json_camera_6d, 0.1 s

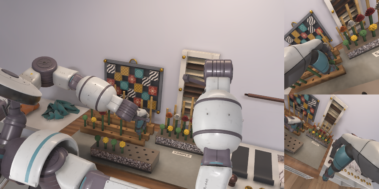R 249 91 1112, -5 93 38, 36 -34 87, 119, tips 21 -14 152, 30 130 154, 6 130 155. L -9 184 1533, 3 80 60, -29 59 -76, 20, tips 21 -39 153, 31 -80 154, 5 -78 151. Base. Camera 860, 5 -93 -38
{"right": {"position": [0.249, 0.091, 1.112], "rotation": [-0.933, -0.178, 0.312, 0.355, -0.335, 0.873], "gripper": 0.119, "thumb": [0.021, -0.014, 0.152], "index": [0.030, 0.130, 0.154], "middle": [0.006, 0.130, 0.155]}, "left": {"position": [-0.009, 0.184, 1.533], "rotation": [0.958, 0.153, -0.243, -0.286, 0.586, -0.758], "gripper": 0.020, "thumb": [0.021, -0.039, 0.153], "index": [0.031, -0.080, 0.154], "middle": [0.005, -0.078, 0.151]}, "base": [0.000, 0.000, 0.000]}

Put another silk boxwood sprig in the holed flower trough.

{"right": {"position": [0.249, 0.091, 1.112], "rotation": [-0.933, -0.178, 0.312, 0.355, -0.335, 0.873], "gripper": 0.119, "thumb": [0.021, -0.014, 0.152], "index": [0.030, 0.130, 0.154], "middle": [0.006, 0.130, 0.155]}, "left": {"position": [-0.009, 0.184, 1.533], "rotation": [0.958, 0.153, -0.243, -0.286, 0.587, -0.757], "gripper": 0.005, "thumb": [0.021, -0.047, 0.151], "index": [0.031, -0.076, 0.153], "middle": [0.005, -0.074, 0.149]}, "base": [0.000, 0.000, 0.000]}
